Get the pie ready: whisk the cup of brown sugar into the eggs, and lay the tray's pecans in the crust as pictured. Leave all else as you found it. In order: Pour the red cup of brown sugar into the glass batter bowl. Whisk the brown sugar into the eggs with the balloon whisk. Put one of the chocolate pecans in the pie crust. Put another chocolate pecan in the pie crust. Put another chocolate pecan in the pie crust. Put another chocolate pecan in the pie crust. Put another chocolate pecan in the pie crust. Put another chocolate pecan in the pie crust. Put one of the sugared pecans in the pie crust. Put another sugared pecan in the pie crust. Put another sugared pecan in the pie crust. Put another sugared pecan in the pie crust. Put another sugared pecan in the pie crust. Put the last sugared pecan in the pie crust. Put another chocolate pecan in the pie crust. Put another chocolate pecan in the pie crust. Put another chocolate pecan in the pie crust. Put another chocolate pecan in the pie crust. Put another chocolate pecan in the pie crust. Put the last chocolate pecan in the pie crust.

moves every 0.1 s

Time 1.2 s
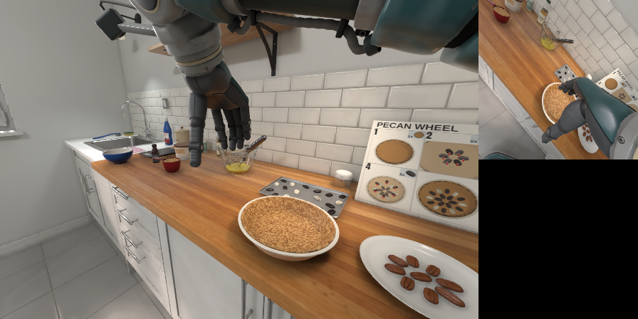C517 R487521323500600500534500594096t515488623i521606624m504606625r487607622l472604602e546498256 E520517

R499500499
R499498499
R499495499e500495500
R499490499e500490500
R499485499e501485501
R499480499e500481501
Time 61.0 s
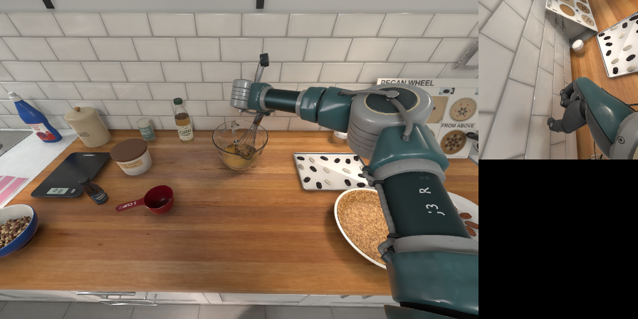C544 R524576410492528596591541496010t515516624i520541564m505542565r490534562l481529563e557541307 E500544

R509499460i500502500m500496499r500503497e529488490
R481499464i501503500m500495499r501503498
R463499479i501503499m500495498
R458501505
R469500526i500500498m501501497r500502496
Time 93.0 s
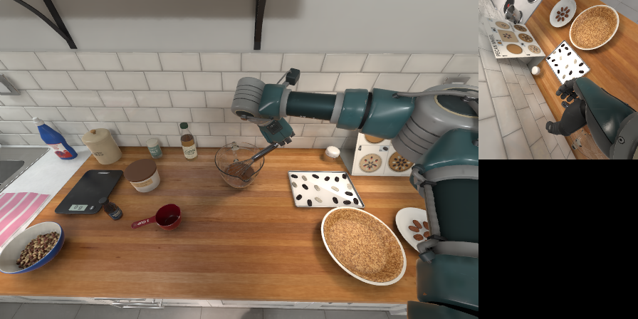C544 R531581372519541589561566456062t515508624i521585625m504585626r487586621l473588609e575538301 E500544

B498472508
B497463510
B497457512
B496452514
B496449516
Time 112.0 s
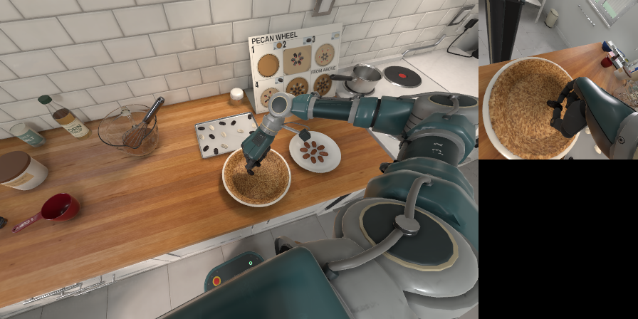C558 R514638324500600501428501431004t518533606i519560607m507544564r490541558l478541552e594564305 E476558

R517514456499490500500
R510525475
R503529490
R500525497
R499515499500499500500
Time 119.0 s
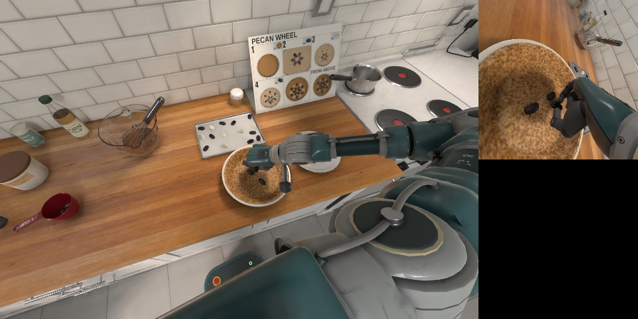C558 R514648328504597524402499521004t518533606i518560608m507544564r490542557l478541552e605560293 E476558

R500512499
hold
hold
hold
R500501500t500502499i500497499
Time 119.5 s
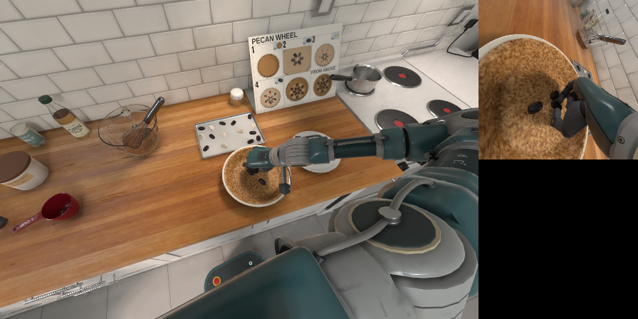C558 R514650328505597524402499521004t518533606i518560608m507544564r490542557l478541552e604561294 E476558

R501501500t500501500i500499500
R501501500t500499500i500501500
Rt500498500
Rt500497501i500502500
R499498499t500496500i500505500m500500502r500499501l500500501
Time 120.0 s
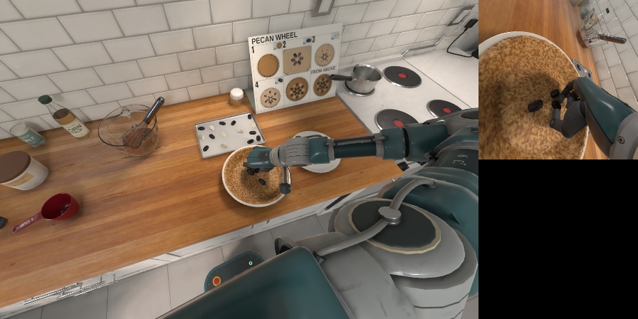C558 R514650329505597524402499521007t518530607i518561608m507544565r490542557l478541552e604561293 E476558

R499491498r500500502
R499484500m500499504r500498503l500499503
R497476506499501500500m500499505r500498503l501499504
R493473514498503500500i499501500m500500506r500498504l500500503
R487478530497505501500r500499503l500500503
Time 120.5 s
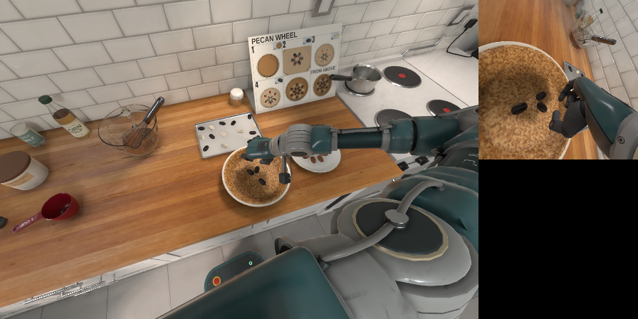C558 R513640333505597523403499524011t518528606i518566608m507544572r490540562l478540556e605559293 E476558

R482487545495506501500m499500503
R478495554494507502500r500500502e474510531
R477498556494508502500r500500502l501500501e470509533
R477499557494508502500m500500501
R478499556494508502500r500501501l500500501
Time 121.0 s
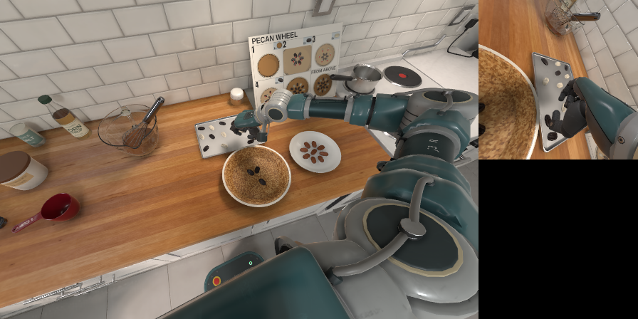C558 R502638361504599510407500536012t518528606i517566608m506543574r490539565l479540558e592563307 E476558

R478498556495508503500r500501501l500499501
R478499555495508503500
R481504549495507503500
R484509540496506502500
R490516525498504501500
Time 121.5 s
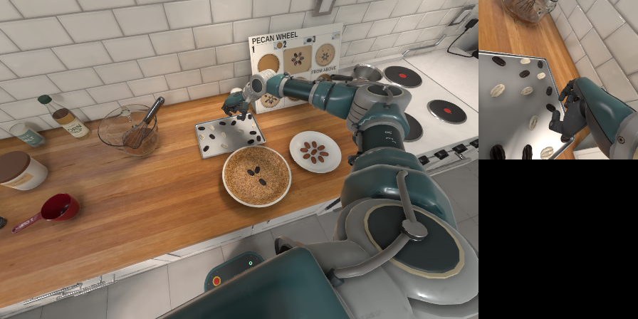C558 R492640386500600500412500547012t518528606i517566608m506543574r490540566l479539559e573569319 E476558

R495519511500502500500e483510505
R499514502501501500500e492505502
hold
hold
hold
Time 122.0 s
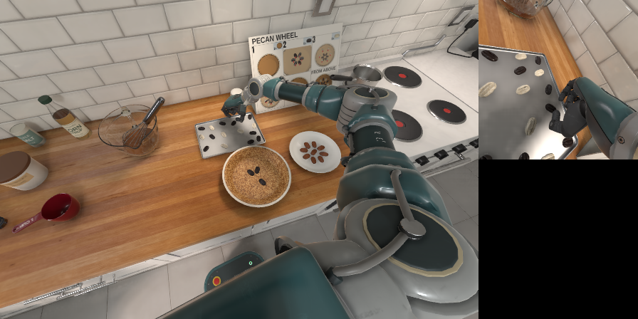C558 R491645387500600500412500548012t518528606i517566608m506543574r490540566l479539559e568572321 E476558

R499509498
R499517498
R499519497
R499513498
R499507498
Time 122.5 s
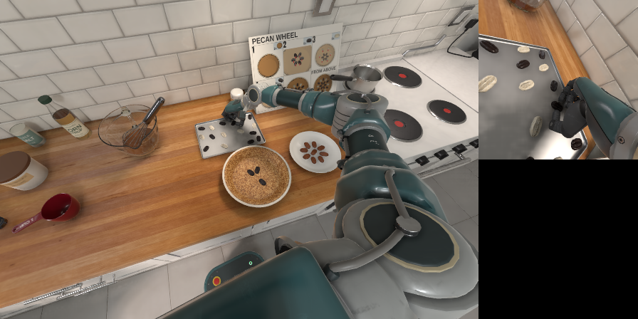C558 R491652387500600500412499548011t518528606i517566607m506543574r490540566l479539559e566575321 E476558

hold
R500502498i500500501
hold
Rt499503501i500498501
Rt499505501i500496501
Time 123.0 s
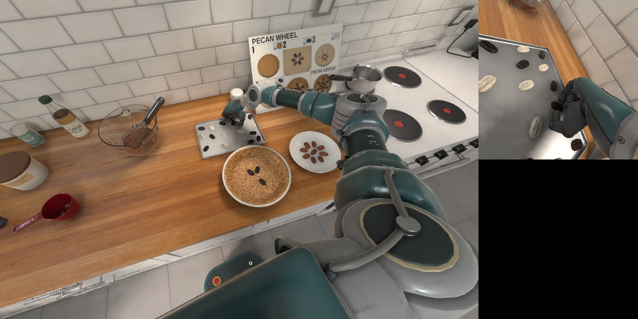C558 R491652388499600501412499548011t518528606i518565607m506543574r490540566l479539559e566576321 E476558

hold
Rt500503500i500495500
Ri501495500
Rt501499500i500500501
Rt501500499i500499499m500500499
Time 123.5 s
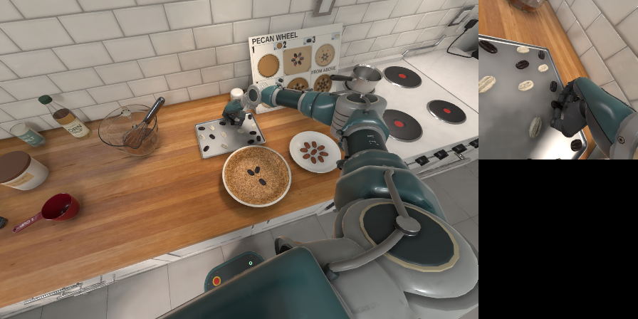C558 R491652388499600501412499548005t517532606i518561608m506543574r490540566l479539559e566576321 E476558

Rt500501498i500498498m500500497r500500497l501500497
Rt500502499
Rt500503499i500496499m500500497r500500497
Ri500496500m500500497r500500497l500500498
Rm500500497l500500498
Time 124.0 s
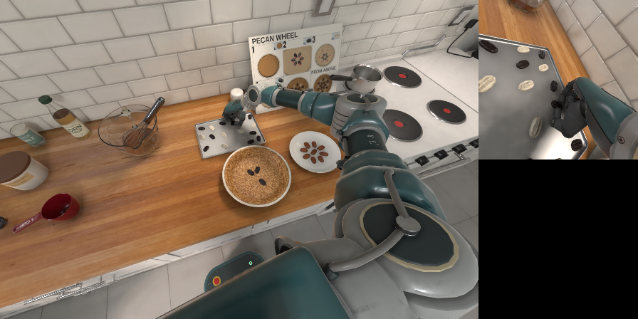C558 R491652388499600501412499548004t517533605i518560607m506543569r490540561l479539556e566576321 E476558

Rm500500497r500500497l500501498
R501501497
R501493497m500500497r500501498l500501498
R501484497
R501470493
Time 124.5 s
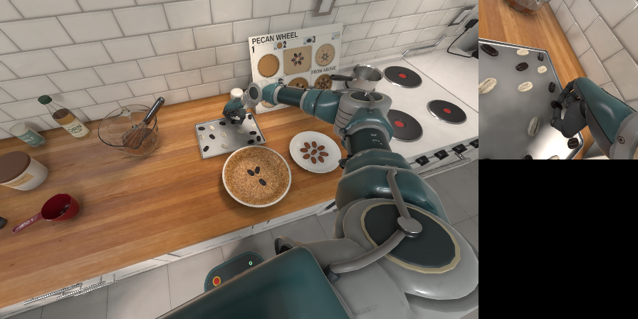C558 R491648387500600500412500548003t517533606i518560608m506543565r491541559l479540553e567574320 E476558

R502463485501498499500m500501499r499501499l500501499
R508467466503496498500e531477490
R513479448504494497500
R516490435505493497500
R517497432505493498500
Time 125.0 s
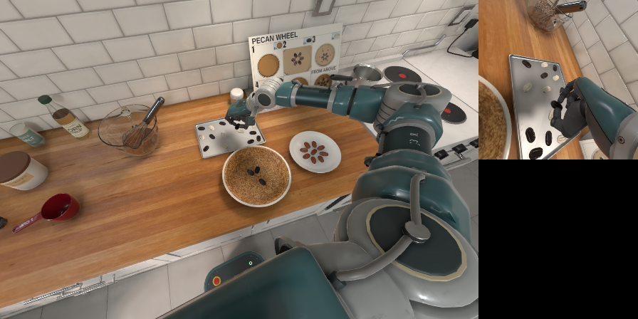C558 R497636366503600508409500541004t517533606i518560608m506544565r490542558l478541552e584565314 E476558

R517501430505493498500
R517501431505492498500
R516501430505492497500
R516501431505492497500
R516503432505493498500
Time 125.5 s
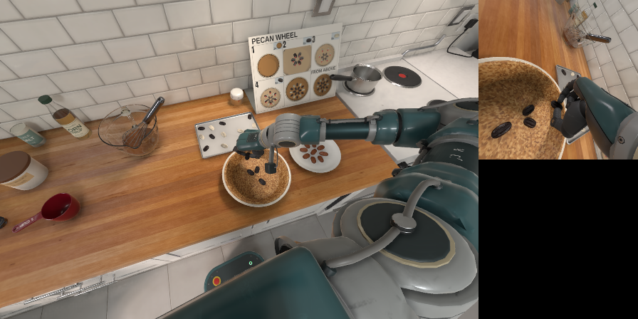C558 R506637332505598519404500528004t518533606i518560608m506544565r490542558l478541552e601561298 E476558

R516508437505493498500
R512520452504495499500
R507529469502496499500
R502529485
R500522495
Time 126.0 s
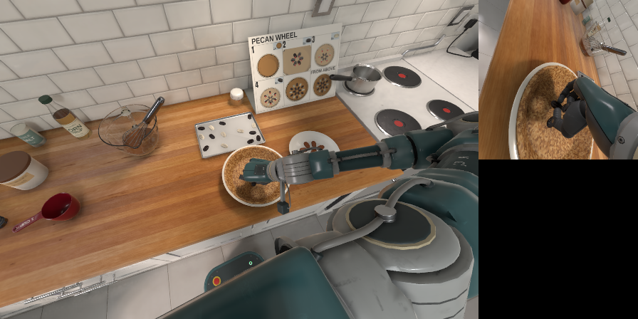C558 R511648314505597524402500521004t518533606i518560608m506544565r490542558l478541552e605561292 E476558

R499512499500500500500
hold
Rt500501500i501496498r500501499
hold
R500501499i501497498
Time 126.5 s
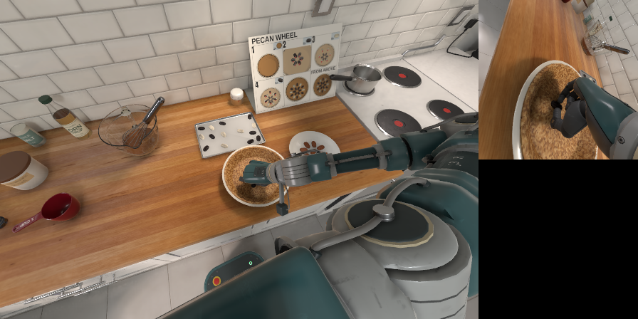C558 R511650314505597524402500521004t518533606i518560608m506544565r490542557l478541552e604563293 E476558

Rt500501500i500499500r500499500
R501501499t500500499i500501500
Rt500499499i500502500
Rt500497501i500503500
Rt500497500i499503500
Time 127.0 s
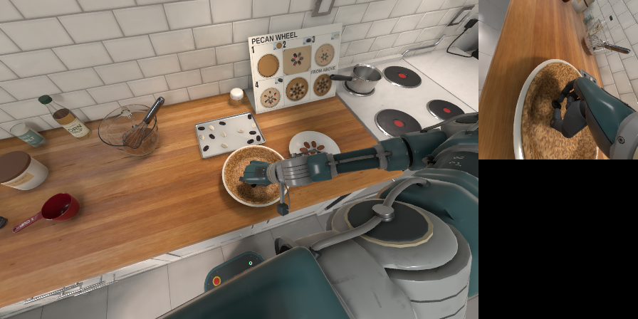C558 R511650314505597524402500521006t518532606i518562608m506544565r490541557l478541552e604563293 E476558

R499498499t499492502i498508500m500499504r500499504l500500502
R499492499t499493500i498508500m500500506l500500503
R498483500i499506500m500500506l500499503
R494475506500503500500t500498499m500500505r500500502l500499502
R487472516499505501500m500500504r500500502l501498504
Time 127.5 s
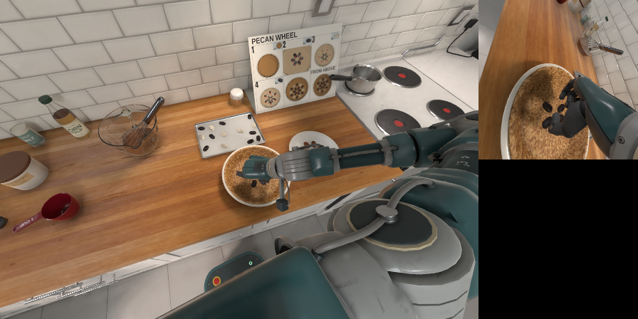C558 R510644316505597524403500523019t517523606i517571608m506544571r490540562l478540555e605561292 E476558

R476479530496509501500r500500502e486503520
R467489543495512502500r500500502
R461496550494514502500r500500502l500500502
R460499551494515503500r500500502l500500501
R460498551495515503500r500500502
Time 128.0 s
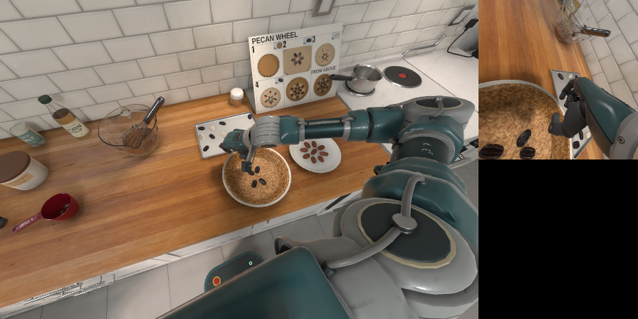C558 R492638339506599512411500545019t517523606i517571608m506544574r490540565l478539560e592566306 E476558

R461499551495515503500
R462499551495515503500e459510527
R462500550496515504500e458508524
R465503545497514504500
R471509537497512503500
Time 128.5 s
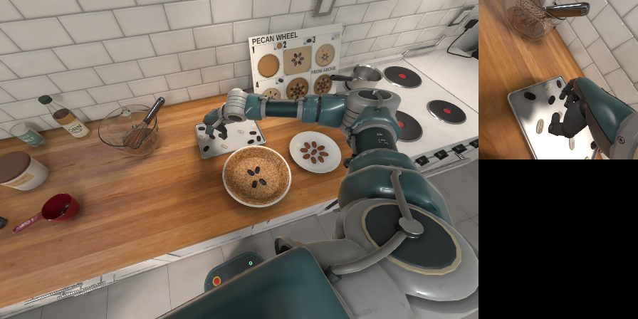C558 R473640364502600502425500566019t517523606i517571608m506544574r490540566l479539560e570573320 E476558

R482515524498508502500
R491519512
R498515503501501501500
hold
hold
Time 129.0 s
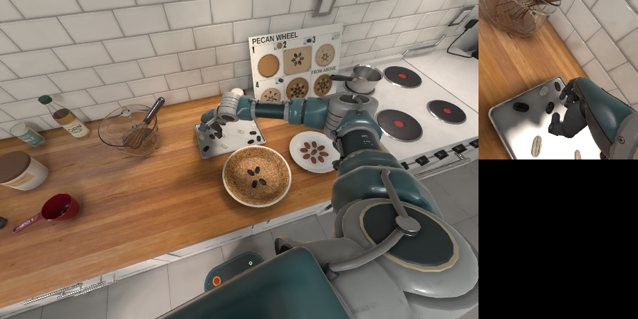C558 R470646369500600500429500570019t517523606i517571608m506544574r490540566l479539560e563577322 E476558

R499499499
R499501499
R497508497500501500500
R496515495
R497517496
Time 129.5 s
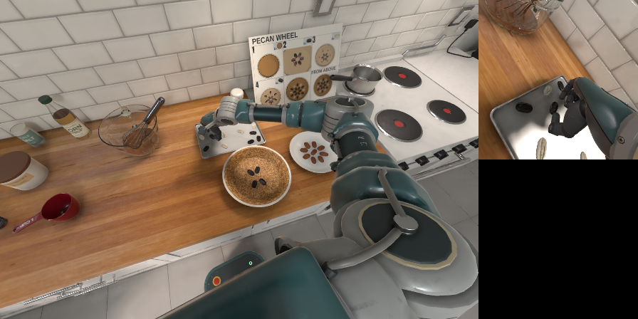C558 R468650368500600500429500571019t517523606i517571608m506544574r490540566l479539560e562579321 E476558

R499514498
R500508499
R500503498
hold
Ri500501501
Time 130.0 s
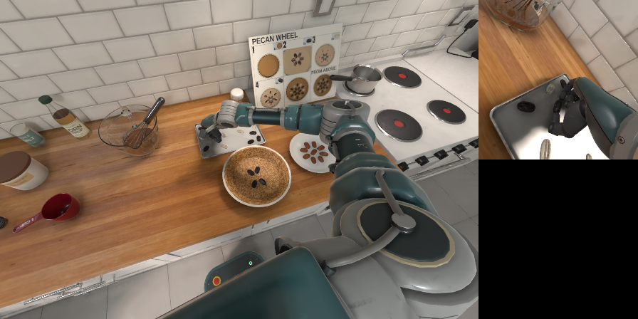C558 R468652368499600501429499571019t517523606i517570607m506544574r490540566l479539560e561581321 E476558

Rt500502501i500498501
Rt500505501i500496501
R500502498500500499500
Rt501504500i501495500
Rt500499499i500499499
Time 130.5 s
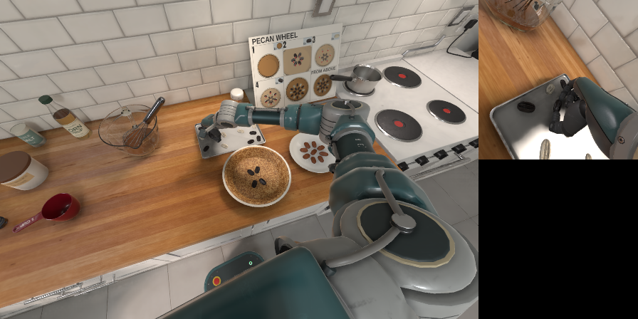C558 R468652369500600501429499571015t517526607i517568608m506544574r490540566l479539560e561581321 E476558

Rt500502499i500497499m500500498r500500498l500501498
Rt500502499m500500497r500500497l501500497
Rt500503499i500497499m500500497r500500497l501500497
Rt501503499i501496499m500500497r500500497l501501498
Rm500500497r500500497l500500498
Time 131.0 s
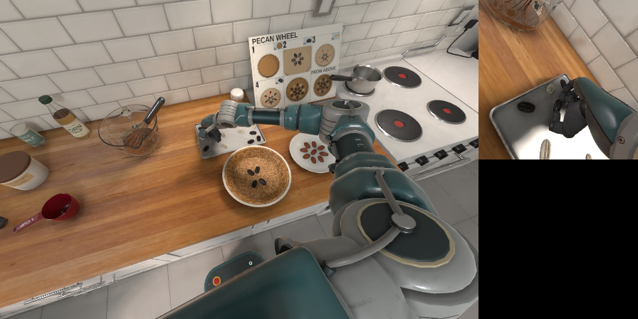C558 R468652368500600501429499571014t517527606i518567607m506544570r490540562l479540556e561581321 E476558

Rm500500497r500500497l500500498
R500500497
R500493497t500502500m500500497r500501497l500501498
R501484497e504490503
R503471494500497500500e510483503
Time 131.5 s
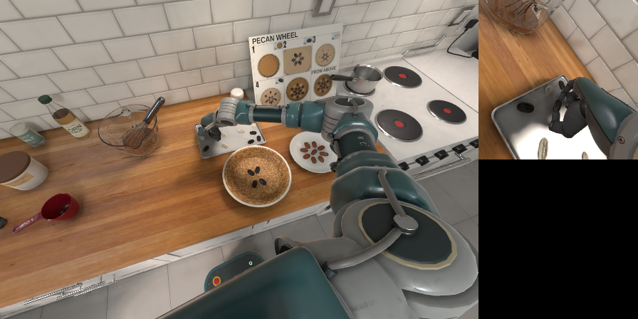C558 R469648368500600500429500571013t518527606i518566607m506544566r490541558l478540553e562579321 E476558

R508464487500493500500e518480500
R519469471500483500500i500497499m500501499r500501499l500501499e532479493
R531482456500474500500e543479485
R538493447500468500500
R540498444499465500500
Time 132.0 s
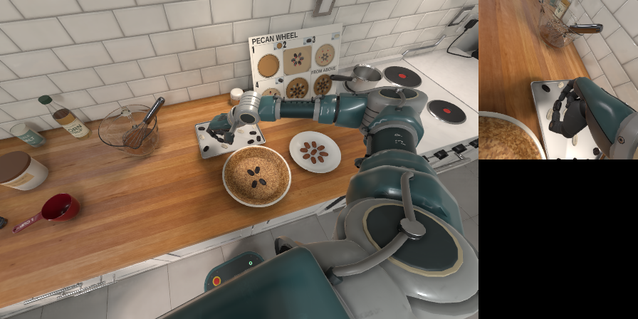C558 R482638350500600502407499538014t517527607i517566607m506545565r490542557l478541552e578569316 E476558

R539500443499464499500
R539501443499465500500
R538503443499465500500
R537507446499467500500
R527518459499475500500
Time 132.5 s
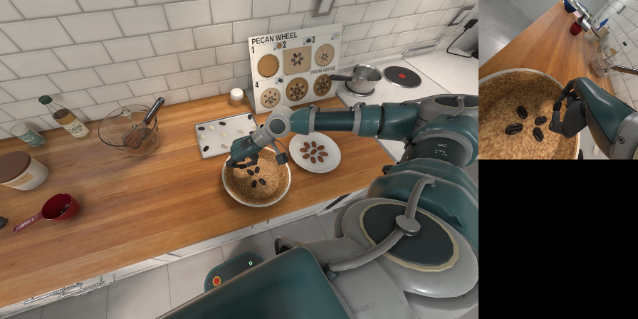C558 R502640323500600502402500479014t517527607i517566607m506545565r490542557l478541552e596563304 E476558

R517529474499484500500
R507530488499492499500
R502522495
R500512498
hold
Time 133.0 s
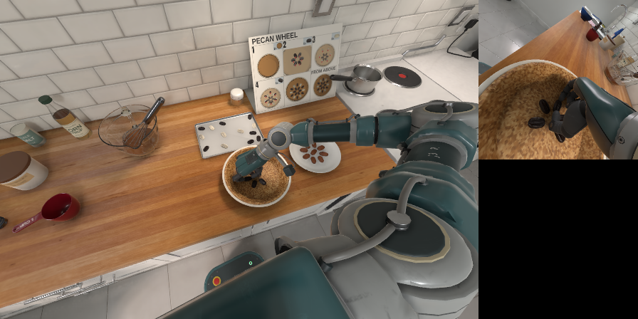C558 R505651318500600501405500469014t517527606i517566607m506545565r490542557l478541552e596566303 E476558

hold
hold
R500500498
R500501497t500501500i500499500
Rt500499500i500501500
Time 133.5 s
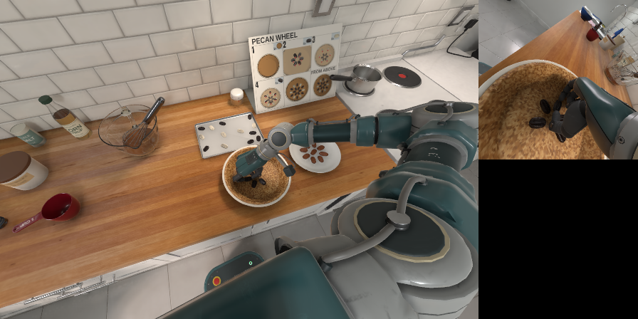C558 R505651318500600501405500469014t517527606i517566607m506545565r490542557l478541552e596566303 E476558

Rt500498500
Rt500497500i500502500
Rt500497500i500503500
hold
Ri500503500
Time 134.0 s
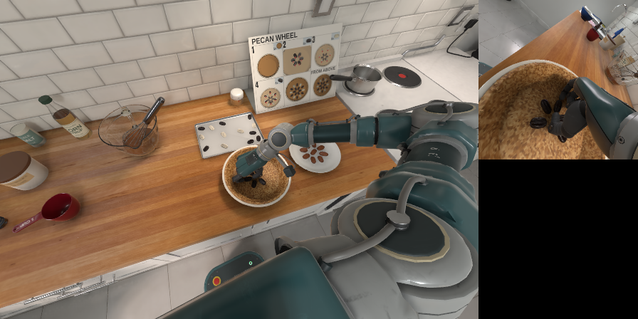C558 R505651318500600501405500469019t517523606i517569607m506545565r490542557l478541552e596566303 E476558

Ri499503500
R499498499
R499490499
R499482501500501500500i500500501m500499502r500499502l500499501
R496473509500503500500i500499501m500499505r500500503e503488500
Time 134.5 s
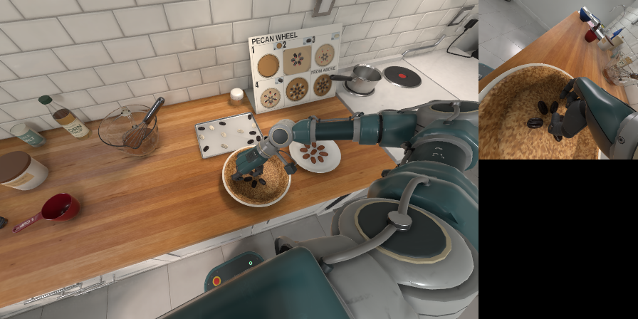C558 R505648318500600500405500470020t517523606i517572607m506545565r490542558l478541552e597565302 E476558

R491470521500506500500m500500506r500499504l501497503
R484478539500509500500m500500506l501499506
R479489553500513500500m500499504
R476496561500515500500m500499503r500500502
R475498563501516500500l500500502e471506524
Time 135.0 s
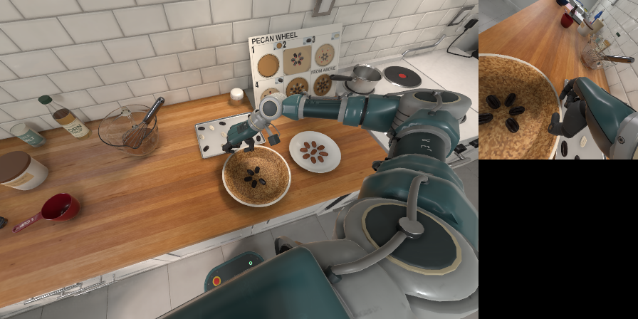C558 R496638343500600500400500490019t517523606i517571608m506543574r490541563l479539559e590565309 E476558

R475499563501517500500r500500502
R476499563501517500500r500500502
R476499563501516500500
R476500562501516500500r500500502e458506521
R478503557501515500500e457506519
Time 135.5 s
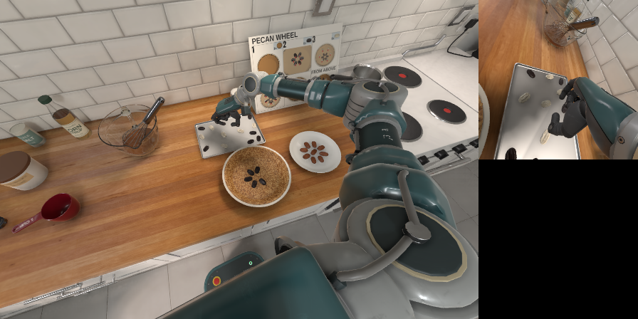C558 R484639375500600499402500519019t517523606i517571608m506543574r490541565l479539560e571568321 E476558

R481507549502513500500e459508515
R487515533502509500500
R494520517502505500500
R499516505
hold
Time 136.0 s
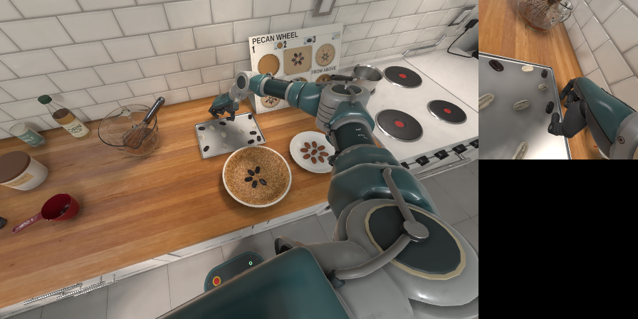C558 R479645387500600500404500530019t517523606i517571608m506543574r490541566l479539560e557573325 E476558

hold
hold
R499508496
R498516493
R498519493499500499500
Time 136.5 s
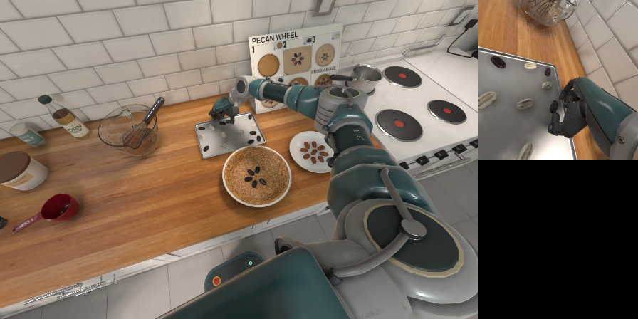C558 R479649387500600500404500530019t517523606i517571608m506543574r490541566l479539560e557575324 E476558

R499514496
R499508498500500500500
hold
hold
hold
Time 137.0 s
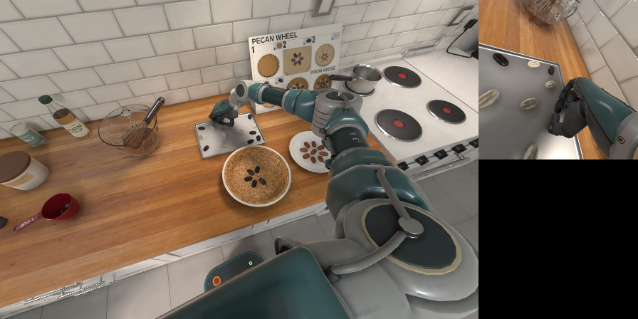C558 R478652386499600500404499529018t517523606i517570607m506543574r490541566l479539560e555577325 E476558

Rt500503500i500498501
Rt500505500i500496501
Ri500496501
Rt500502500
Rt500501499i500499499r500500499l500500499
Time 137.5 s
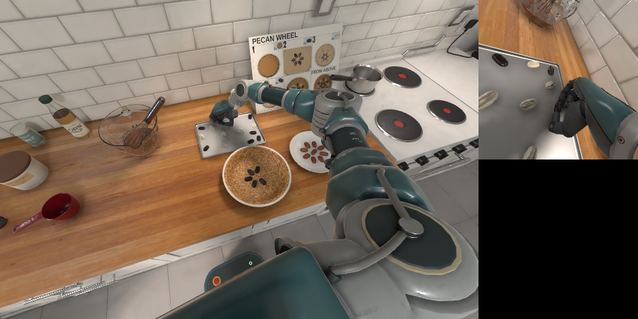C558 R478652386500600500404500529014t517525606i517567608m506543574r490541566l479539560e555577324 E476558

Rt500503499i500497499m500500497r500500497l500500497
Rl501500497
Rt500503499i500496499m500500497r500500497
Rm500500497r500500497l501501498
Rm500500497l500500498
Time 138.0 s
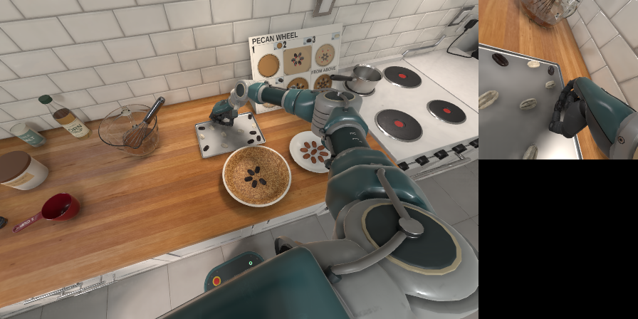C558 R478652386500600500404500529013t517527606i517567607m506543569r491541561l479540556e555577324 E476558

Rm500500497r499500497l500500498
R501501499m500500497r499500497l500500498
R501493499
R502484498m500501498r500501498l500501498
R504471493500499500500m500501498e514481502
